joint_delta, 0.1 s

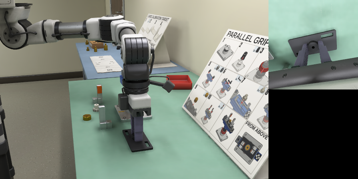R joints 25 93 94 83 87 86 83, 472 -536 20, 0 0 -100, -20 -98 0, 27. Torso joints 567. Base. Camera 178 -1156 367, 40 86 -31, 90 -43 -2

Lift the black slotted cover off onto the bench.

R500500500500500500500516 B500500500
